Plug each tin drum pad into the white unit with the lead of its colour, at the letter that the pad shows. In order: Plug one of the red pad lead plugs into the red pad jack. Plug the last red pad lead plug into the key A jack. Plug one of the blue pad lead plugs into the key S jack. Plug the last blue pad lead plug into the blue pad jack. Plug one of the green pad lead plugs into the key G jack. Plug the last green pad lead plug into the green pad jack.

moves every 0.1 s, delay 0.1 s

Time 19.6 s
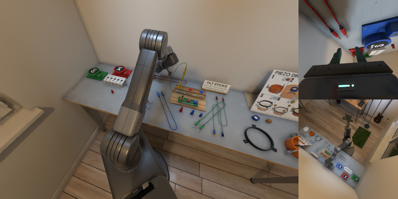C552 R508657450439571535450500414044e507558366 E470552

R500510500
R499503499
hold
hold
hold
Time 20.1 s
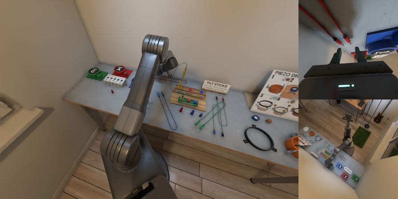C552 R509662451439570536449500414044e508560367 E470552

hold
hold
R499498498
R498497498
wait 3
R499502500500500499481
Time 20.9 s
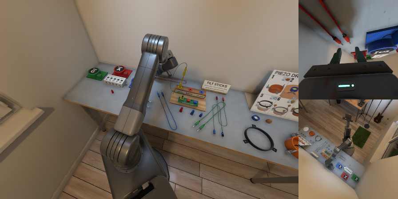C552 R508661450439570536449500414044e507559367 E470552

R499505501
R498510501
R499513500
R499516499
R500516499
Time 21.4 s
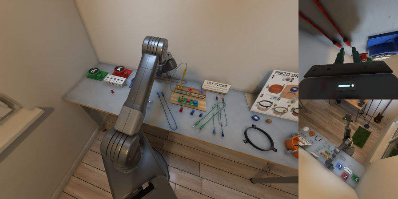C552 R508668451439571536449500414025e508563369 E470552

R500512499
R500507499
R500503499
hold
R500500499500500500475
hold
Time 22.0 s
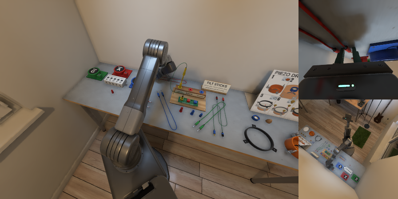C552 R508671451439571536450500414025e508566371 E470552

hold
hold
R499500499
hold
hold
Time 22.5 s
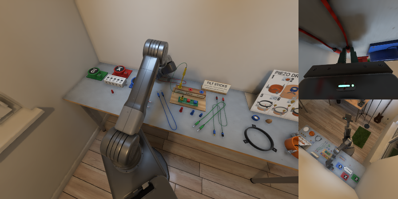C552 R508671451439571536449500414013e508566371 E470552

hold
R497489497500500499500
R494476494498500497500
R488464492494496489500
R481460491490492480500
R475463492488490475500
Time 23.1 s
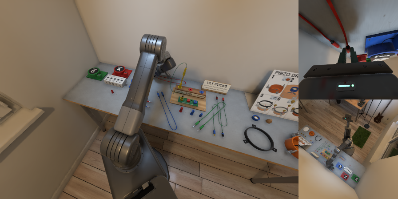C552 R504661449446579529453500412013e498553366 E470552

R472470494488489474500
R471476496489489474500
R471479497491489473500
R470483497492489473500
R469485498493489473500
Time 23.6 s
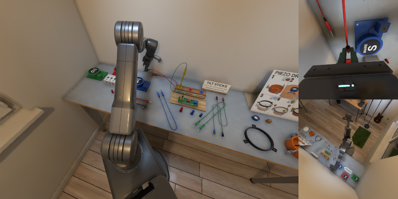C552 R490647447487599504471500404013e475545364 E470552

R468488500494489472500
R468489501495488472500
R467491502497488472500
R466491503498489473500
R463493504499489473500
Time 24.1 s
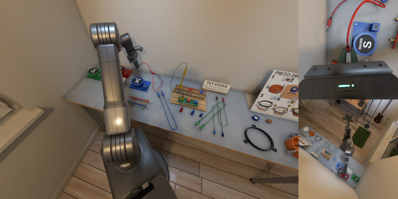C552 R473642448537593498493501400013e452550365 E470552

R460494507500488473500
R454498512501488477500
R451503515501490483500
R461513514501494490500
R476521510
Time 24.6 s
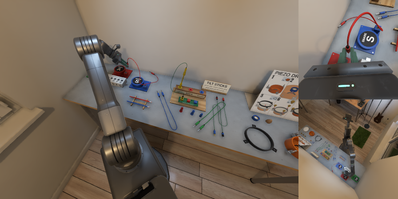C552 R450641454570571509512500401013e432566368 E470552

R490518505
R497510501
R500503499
hold
hold
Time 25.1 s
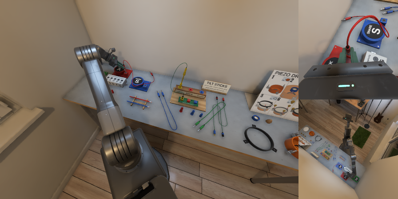C552 R445648456571570510513500401013e429571370 E470552

hold
hold
hold
R501499499
hold
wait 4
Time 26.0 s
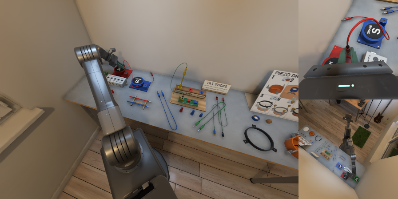C552 R446648456571570510513500401013e430571370 E470552

hold
hold
hold
R502505499
R502510499
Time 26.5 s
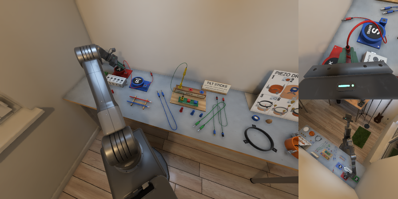C552 R446649456571570510513500401013e430572370 E470552

R502511499
R501509499
R500510499
R500513499
R500515499
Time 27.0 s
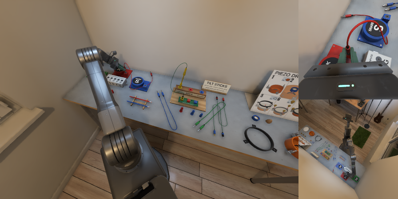C552 R446655456571570509513500401013e429575372 E470552

R500516499
R500517499
R500519499
R501515499
hold
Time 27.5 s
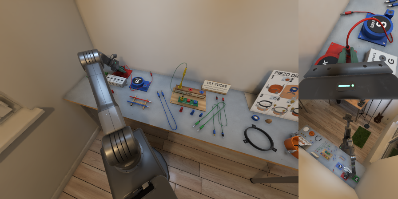C552 R446659457572569510513501401012e428579374 E470552

R501505499
R500499499
R500498498
R500498498
hold
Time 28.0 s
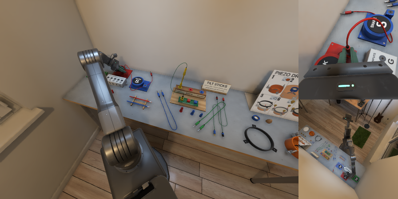C552 R446659456571570510513500401012e429577372 E470552

hold
R500498498500500500512
hold
hold
hold
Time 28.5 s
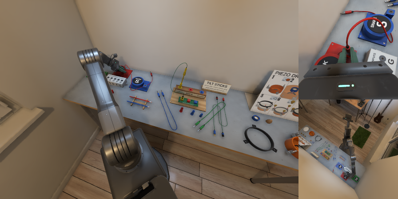C552 R446659456571570510513501401024e429577372 E470552

hold
hold
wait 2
R492491498
R484480494500500501510
R477465485500501502500
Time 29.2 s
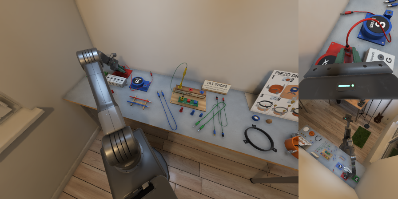C552 R443655455571570510513500401024e427575371 E470552

R477453475500504504500
R486448466499509510500
R501449462499515517500
R520453464500519522500
R534459471501521524500
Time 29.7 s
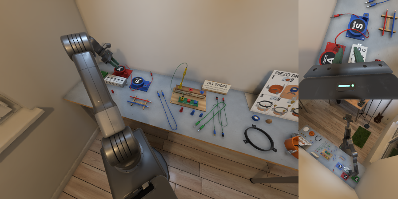C552 R440630439554584497494501400034e434549358 E470552

R547469484503522525500
R554479497506523525500
R557489509509524526500
R557497518511524526500
R556505525514524525500
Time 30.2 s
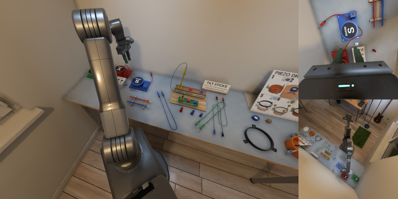C552 R467621439506600497453500412034e461534353 E470552

R554512528517525524500
R551520530519525522500
R549527531521525520500
R544536529522524518500
R539543526522523515500
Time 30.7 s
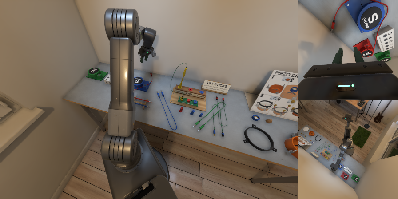C552 R494633456474589536418500443034e483537356 E470552

R531550521521520512500
R524554515519518509500
R515549507513513505500
R507538502507507502500
R500523499504502500500
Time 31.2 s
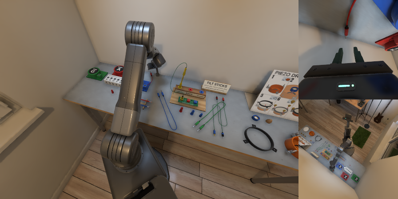C552 R505658463477571566405499467034e493548364 E470552

R499512499
R499503499500500500500
hold
hold
hold
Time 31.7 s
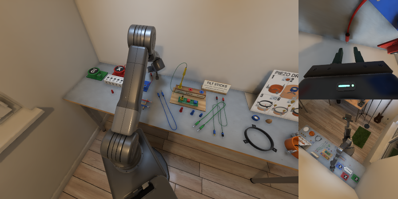C552 R505661463477571567405500468034e494550365 E470552

hold
hold
R498499498
hold
R499499499
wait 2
R501509499
R502518499500500499500
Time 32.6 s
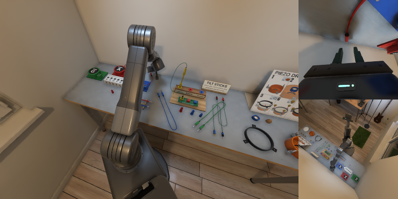C552 R505661463477570567405500468034e494551366 E470552

R502521499
R500517499
R500513498
R500507499
hold
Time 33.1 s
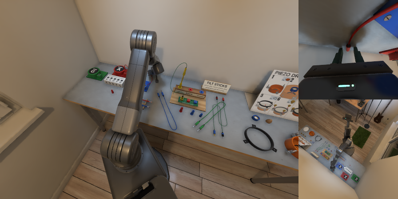C552 R506671463477571567405500468034e495556369 E470552

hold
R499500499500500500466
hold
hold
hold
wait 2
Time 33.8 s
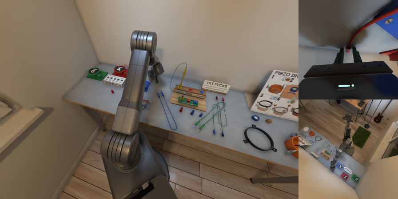C552 R505671463477571567405500468013e495556369 E470552

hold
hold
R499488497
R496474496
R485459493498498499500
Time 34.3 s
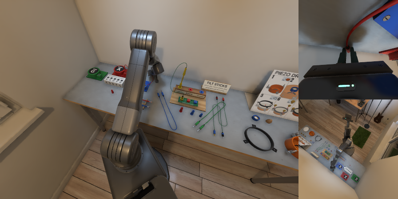C552 R505667462477571567405500468013e494553367 E470552

R474452490494496497500
R465451489488489495500
R461456491484482493500
R460463493483479491500
R461468493484479489500
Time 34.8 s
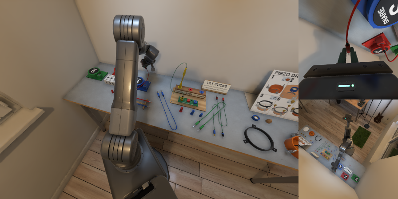C552 R487643458472586544416500446013e481540359 E470552

R462473494485478488500
R462476495486478487500
R462479497487478487500
R462481497489477486500
R463483497490477485500
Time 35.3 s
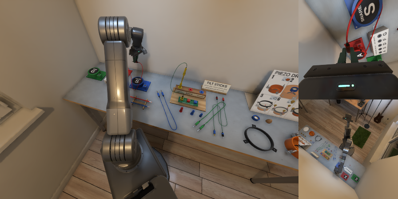C552 R467631457484598511445500417013e466543362 E470552

R463485498491478484500
R462487499493478483500
R461488499494478482500
R461490498496478482500
R461493498497477482500
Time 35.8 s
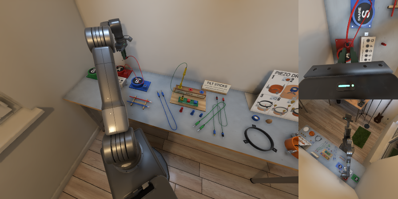C552 R447625456515599498483500401013e448553366 E470552

R460495497499477482500
R459498496500478482500
R458502494502478482500
R458507490504478482500
R460514483506477482500
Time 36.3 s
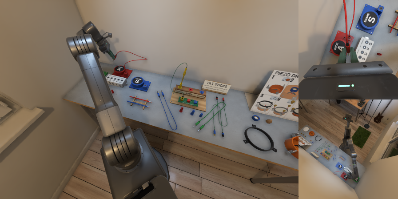C552 R425625454546588512525500403013e428558362 E470552

R463521477507477483500
R469530472507478484500
R476538470507481486500
R485538476505488492500
R493533485
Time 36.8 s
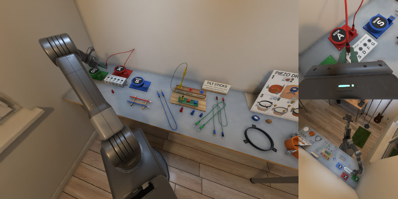C552 R410642441558570541557500418013e416554350 E470552

R499522493
R501511497
R501503499
hold
hold
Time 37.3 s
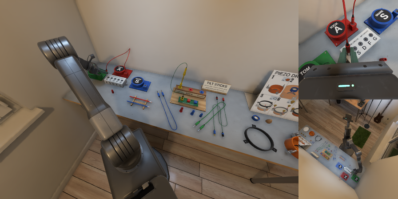C552 R409648440558571541558500418013e415556351 E470552

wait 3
R502499499
hold
R502499500
hold
hold
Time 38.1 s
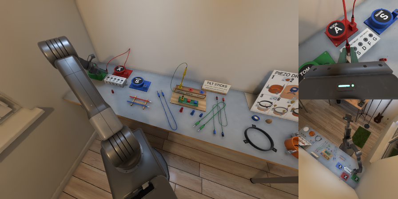C552 R409648440558571541558500418013e415556351 E470552

R500497499504500495500
R499496498508500489500
R499498498510500486500
R499500499510500487500
R500501499507500490500
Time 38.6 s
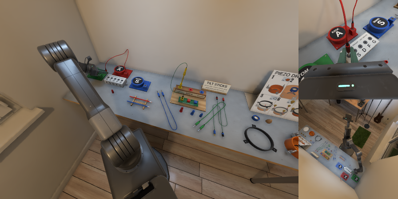C552 R409648439569554548557500418013e410561352 E470552

R500500499504500494500
hold
R501499499501500500500
hold
hold
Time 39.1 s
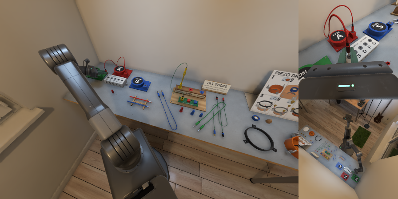C552 R409648439572548550557500418013e409563352 E470552

hold
hold
hold
hold
hold
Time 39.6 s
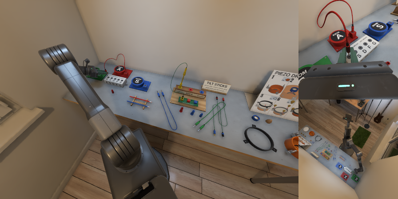C552 R409648439572548550557500418013e409563352 E470552

hold
hold
hold
R501504499
R501509499
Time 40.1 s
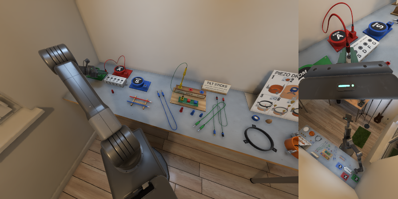C552 R409649439572548550557500418013e409564352 E470552

R500511499
R500510500
R501511500
R501512499
R500514499
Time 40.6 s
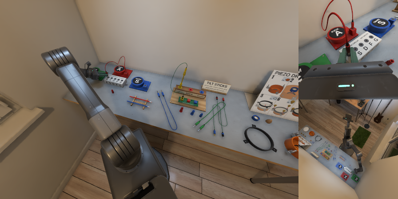C552 R409655439572548550557500418013e407568353 E470552

R500516499
R500517499
R500516499
R500512499
R500509499
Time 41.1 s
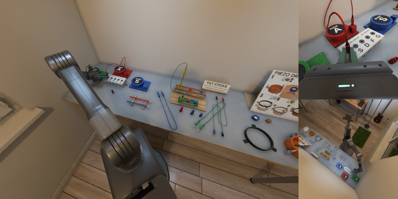C552 R408659440573546551557501418013e406572356 E470552

R500503499
R501497499
R501496499
hold
hold
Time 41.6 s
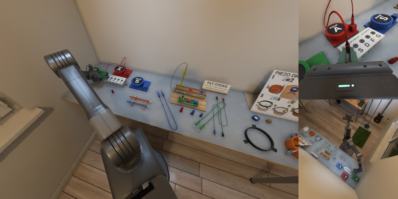C552 R409659439572549550557500418013e407570354 E470552

R501499499500500500500
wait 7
R501499499500500500512
hold
hold
hold
hold
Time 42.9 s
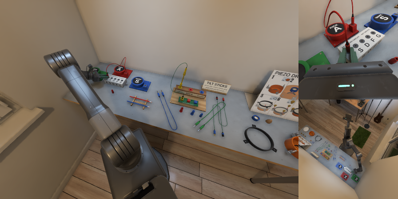C552 R409659439571549550558500418025e407570355 E470552

hold
R492492494500500499500
R482483487501500499510
R475469478500501500500
R478459472499503502500
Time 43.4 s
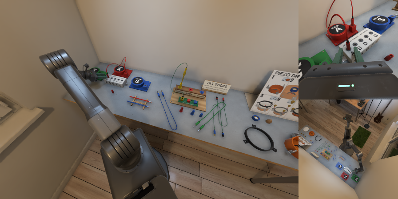C552 R402652434572548550557500418035e404567350 E470552

R497454470496509507500
R519455472493515512500
R539462476492519516500
R551471479492521519500
R557479482493523521500
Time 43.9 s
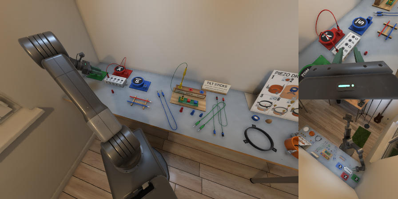C552 R413632420568568525534501406035e417544341 E470552

R558485484494524522500
R559490486496525523500
R559493486498525524500
R558496486501526525500
R557498487503526525500
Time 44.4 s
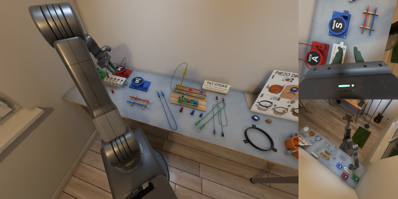C552 R444627413536593496488501401035e444527338 E470552

R556500487506526524500
R556502487508526523500
R556504487511526522500
R556506488513526521500
R555509488514525520500
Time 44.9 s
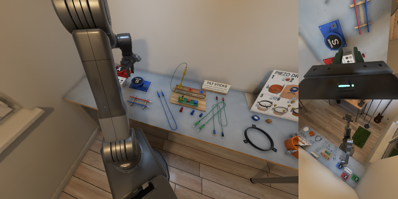C552 R474629406492600506442501418035e468517328 E470552

R555512489516525518500
R555516488517524516500
R555519488518524514500
R553525489518523511500
R550531490518521509500
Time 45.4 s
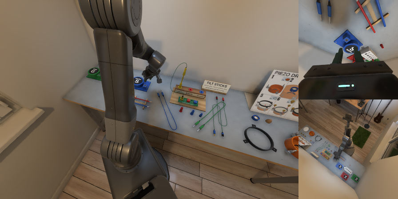C552 R503639401476586545412500452035e486516323 E470552

R542536491516519507500
R534539493514516505500
R521536496510511503500
R511530497506506502500
R503519499503502500500
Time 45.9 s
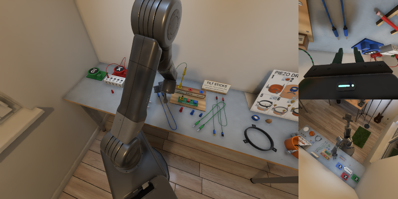C552 R519658397483572567403500476035e508526333 E470552

R500509500
R499503500501500500500
hold
hold
hold
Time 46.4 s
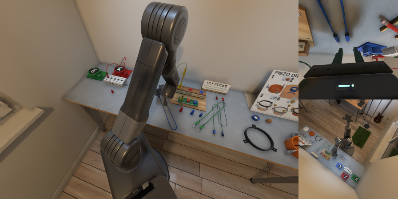C552 R520661398483571568403500476035e511529335 E470552

hold
hold
R498499500
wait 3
R499510499
R500521499
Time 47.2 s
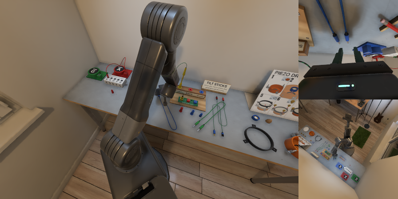C552 R519662398483571568403500476035e512530336 E470552

R500523500
R500519500
R499513499
R499508499
R499503499
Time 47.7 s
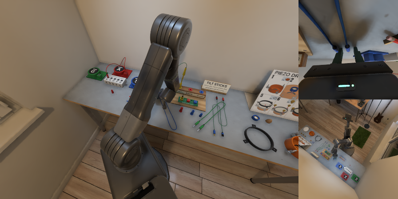C552 R519671398483571568403500476035e518537341 E470552

hold
hold
R499500500500500500466
hold
hold
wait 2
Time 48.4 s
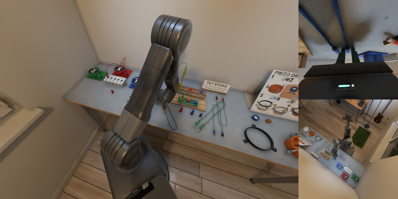C552 R519671398483571568403500476013e518537341 E470552

hold
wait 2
R497488498500499500500
R495473496499497500500
R490454495496492499500
R487442497493487497500
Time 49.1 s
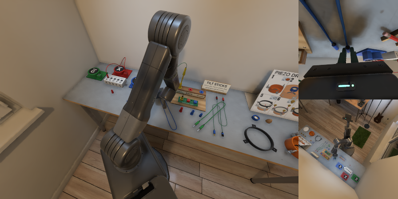C552 R518664397481572567404499473012e510528335 E470552

R485437501491484496500
R484436504490482495500
R483437507489480493500
R481438509488478492500
R479439511489477491500
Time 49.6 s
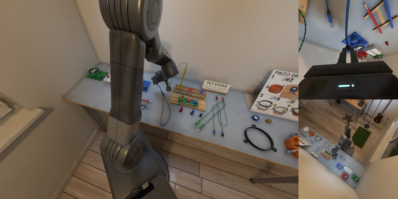C552 R510631399470584545418500443012e488514318 E470552

R478440512490477490500
R476442514490476489500
R474444516490475488500
R472446518492475487500
R469448520493475487500
